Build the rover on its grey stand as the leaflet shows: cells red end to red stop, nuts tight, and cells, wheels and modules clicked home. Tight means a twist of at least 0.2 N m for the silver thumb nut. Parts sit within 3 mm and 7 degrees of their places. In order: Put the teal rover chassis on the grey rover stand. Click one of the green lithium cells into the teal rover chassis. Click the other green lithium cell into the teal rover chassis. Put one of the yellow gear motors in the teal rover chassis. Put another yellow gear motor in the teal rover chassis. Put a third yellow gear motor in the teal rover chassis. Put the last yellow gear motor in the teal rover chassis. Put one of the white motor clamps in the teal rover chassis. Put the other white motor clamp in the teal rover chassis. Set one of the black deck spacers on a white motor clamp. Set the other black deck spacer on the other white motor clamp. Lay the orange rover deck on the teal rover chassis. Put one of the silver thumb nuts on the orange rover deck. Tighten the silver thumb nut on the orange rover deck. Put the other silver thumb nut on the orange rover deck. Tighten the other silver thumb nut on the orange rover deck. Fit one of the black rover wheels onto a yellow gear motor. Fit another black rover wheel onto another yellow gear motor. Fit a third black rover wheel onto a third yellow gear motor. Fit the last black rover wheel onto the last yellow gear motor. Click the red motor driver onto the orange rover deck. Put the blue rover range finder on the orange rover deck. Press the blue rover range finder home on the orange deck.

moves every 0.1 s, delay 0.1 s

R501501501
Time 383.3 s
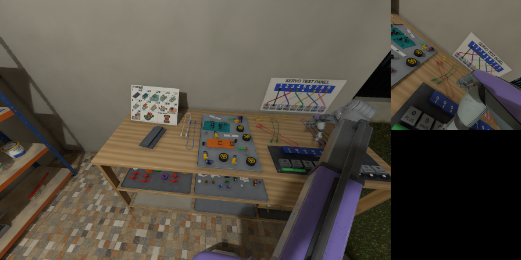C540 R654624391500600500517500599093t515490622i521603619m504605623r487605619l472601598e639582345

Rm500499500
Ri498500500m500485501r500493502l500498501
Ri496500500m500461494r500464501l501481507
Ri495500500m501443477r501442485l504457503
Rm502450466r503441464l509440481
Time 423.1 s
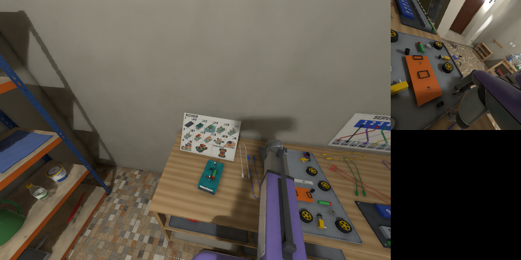C541 R622691352500600501531501405032t515524621i524571623m507571622r491531578l482532570e602637353

R568504481500514499500
R567504481500515499500
R567505481500515499500
R566506482500515499500
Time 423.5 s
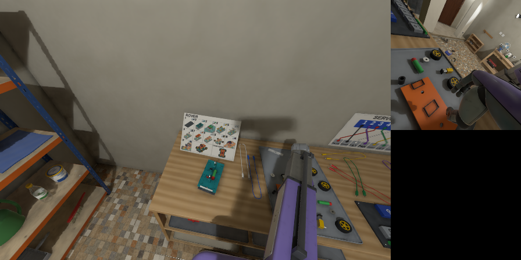C541 R649692344500600501510501401032t515524621i524571623m507571622r491531578l482532570e630639349

R563509482500515499500
R561512483500515500500
R552515485500513500500
R540518489499510499500
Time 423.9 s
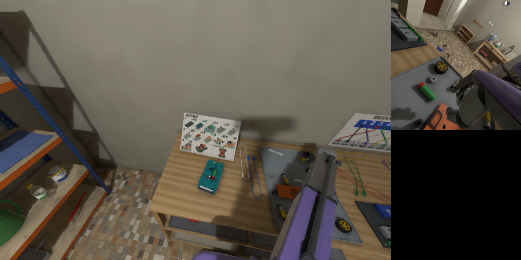C541 R674697336499600501490501401032t515524621i524571623m507571623r491531578l482532570e657643346

R524518493499507499500
R511516496500505499500
R502511498
R499505499
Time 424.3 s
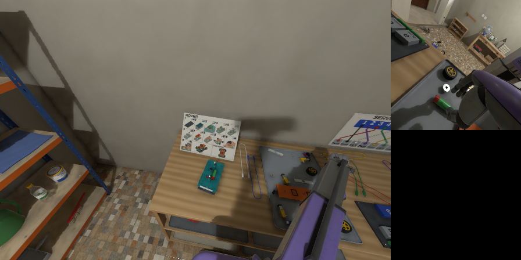C541 R682704334500600500480500402032t515524621i524571623m507571623r491531578l482532570e665649345

R499501500
hold
hold
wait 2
R501509500
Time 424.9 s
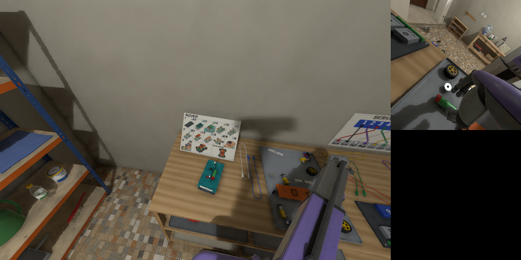C541 R682705334500600500480501402032t515524621i524571623m507571622r491531578l482532570e665649345

R502519500
R502523499
R500520499
R499512499
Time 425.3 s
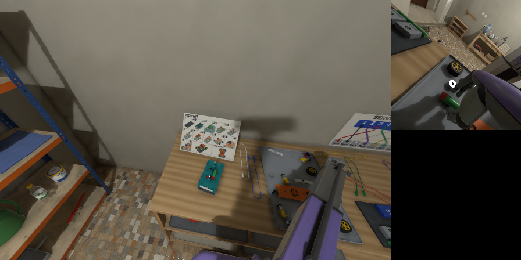C541 R683712334500600500480500402032t515524621i524571623m507571622r491531578l482532570e666656345

hold
hold
Rt500501501i500497500m500499501
Rt500504501i500494500m500496501
Rt500508500i500491499m500492500
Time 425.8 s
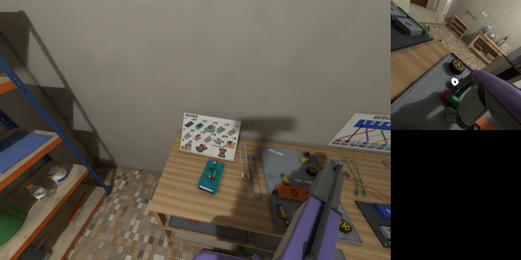C541 R683714334500600500480501402030t515525622i524570623m507570623r491531578l482532570e665657345

Rt500510500m500494500
Rt500505500i500495500m500494500
Rt500504500i500502500m500495500
R500500500t501505498i499499500m499496499r500500499
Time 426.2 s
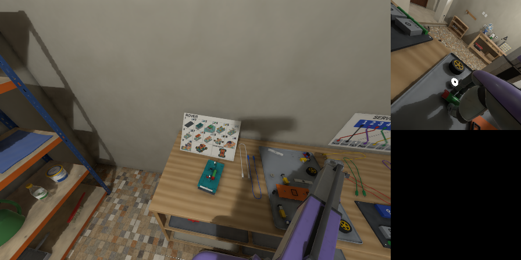C541 R683714334500600500480500402016t515533622i524564623m507564624r491531578l482532570e665657345

Rt502516493i498493498m499492496r500499496l501499498
Rt503525488i498487496m499486493l502499496
Rt504526487i498486496m499484492r500499496
Rt504526488i498485496m499483493r500499496l502500496
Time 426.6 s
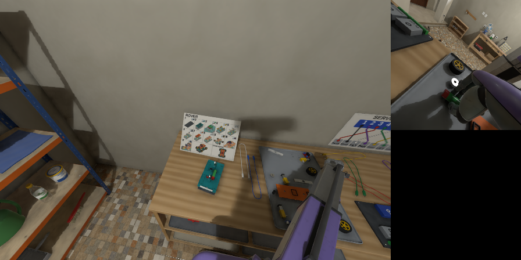C541 R683714334500600500480500402012t515536621i523563623m506563623r491531575l482531567e666658345

Rr500499496l501499496
Rt503526488r500499496l501499496
Rt503526487m499484492r500499496l501500496
Rr500499496l501500497
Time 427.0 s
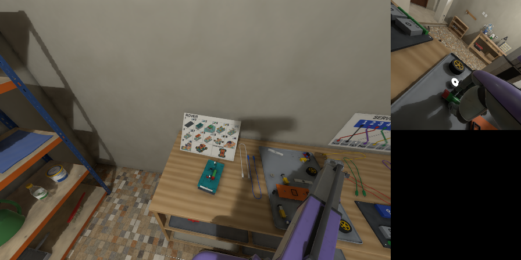C541 R683714334500600500480500402012t515535621i523563623m505562623r492529570l483530561e666657345

Rm500484492r500499496l501500497
R499491499500497500500r500499496l500500498
R499476499500492500500
R498463499500485500500r500500496l500501499
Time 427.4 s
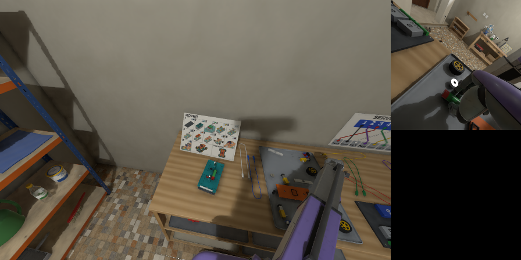C541 R683710334500600500485500401012t515535621i523563623m507562623r492528567l483530558e664654345

R496456500500477500500
R489460502500471500500
R479468505500468499500
R469477507500468499500
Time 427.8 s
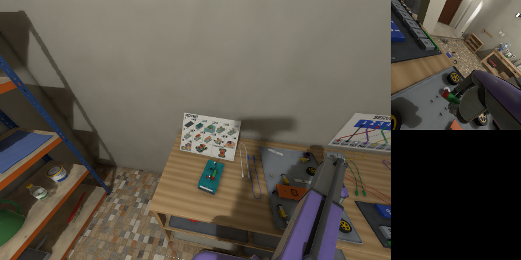C541 R679694335500600501522501402012t515535621i523562623m507562623r492528565l483531557e650640343

R463483509500468499500t503525488i498487496r500501498
R459487510500469500500
R456489511500468500500
R455490511500468500500
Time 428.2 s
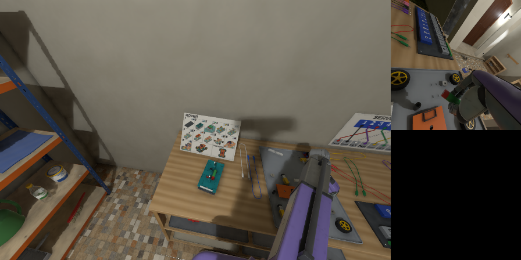C541 R663689340500600500562500422012t515535621i523562623m507562623r492529564l483531556e626635339

R454492512500468500500
R453493512500469500500
R452494512500469500500
R452495512501469500500
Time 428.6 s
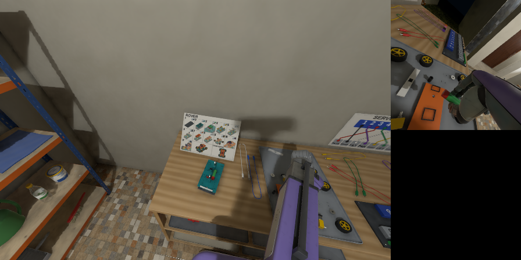C541 R644686346500600499590499456012t515535621i523562623m507562623r492529564l483531556e603633333

R452495513501469500500
R454495517501469500500
R458495526500468500500
R461495533500468501500
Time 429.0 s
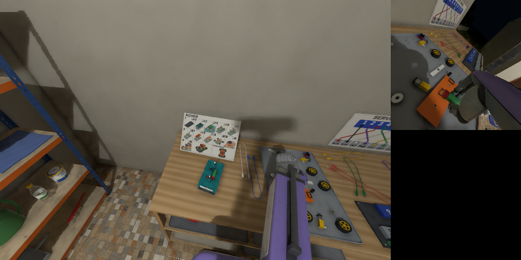C541 R626684354502600499600498500012t515535621i523562623m507562623r492529564l483531556e585631327

R463495538500469501500
R462495539501469501500
R459496538501468501500
R457495535501468501500
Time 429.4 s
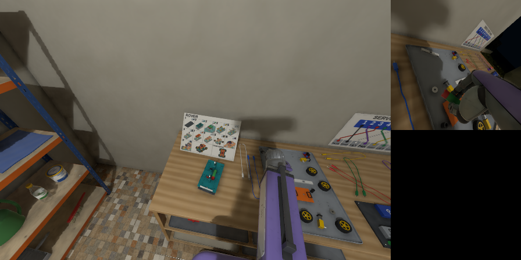C541 R610682369502600499590499543012t515535621i523562623m507562623r492529564l483531556e576629330

R455495532501468501500
R454495529501469501500
R452495525501469501500
R451495521500469501500
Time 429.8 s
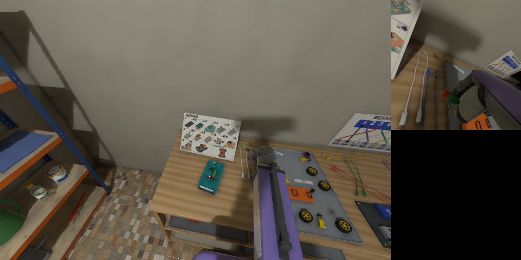C541 R592680382502600500563499578012t515535621i523562623m507562623r492529564l483531556e568628333

R449495518500468501500
R448495515500468502500
R448495511500468502500
R447495507500468502500
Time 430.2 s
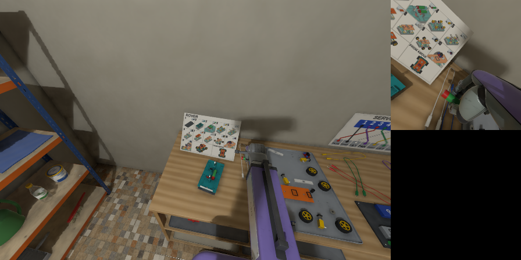C541 R571678389503600500523500597012t515535621i523562623m507562623r492529564l483531556e561626335

R446496503500468501500
R447497498500468502500
R448499495500468502500t502525488i499487496m498483492
R451501491500469502500
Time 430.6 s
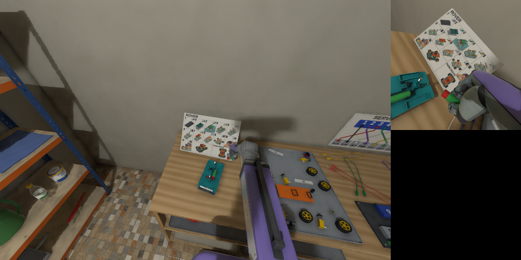C541 R549677389503600501479500598012t515535621i523562623m506562623r492529564l483531556e554625337

R452504487500468501500
R455508483499468501500
R458512480499468502500
R463518485499469502500
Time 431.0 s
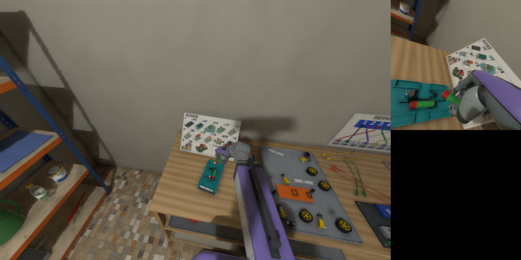C541 R531680384503600502439500579012t514535621i523562622m504562623r492529564l483531556e547628337

R470525494499470502500
R479531501499474501500
R489534503499478501500
R496531502499484501500
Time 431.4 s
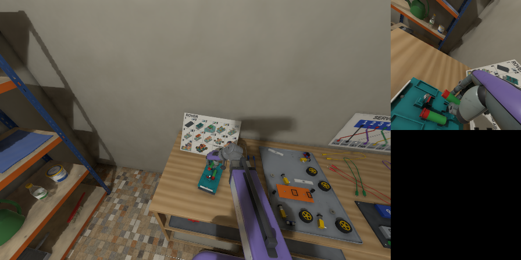C541 R521692383502600502414501551012t514535621i523562622m504562623r492529564l483531556e545637345

R499524501499489501500
R501514499500494501500
R501506499
hold
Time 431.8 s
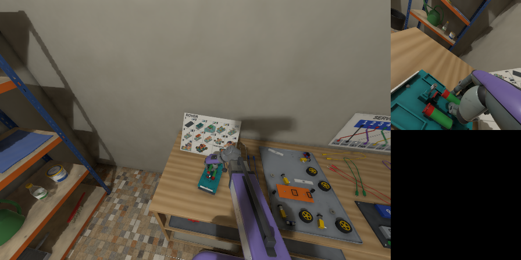C541 R521699383501600502409500542012t514535621i523562622m504562623r492529564l483531556e546643348

hold
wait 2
R501499497502500499500
R500500494505500498500
R499501492508499497500t501525488
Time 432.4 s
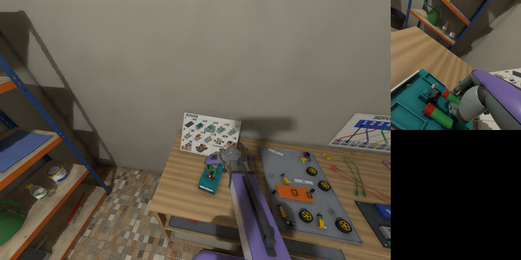C541 R521699383502600505409500542012t514535621i523562622m504562623r492529564l483531556e545643346

R500502494506500497500
R500502497503500498500
R500503499
R500504499
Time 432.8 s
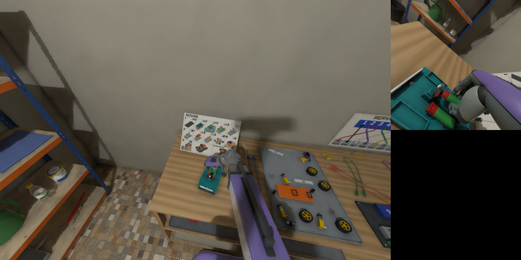C541 R520700382505599510409501541012t513535621i523562622m504562623r492529564l483531556e544644343

R501505499
R501504499
R500503498
R500502497
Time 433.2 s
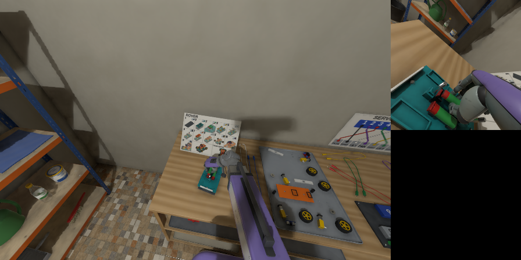C541 R520702382505599510409501542012t513535621i523562622m504562623r492529564l483531556e544646343

R500502497499500501500
R501503498498500502500
R501503500496500502500
R501503501494500502500
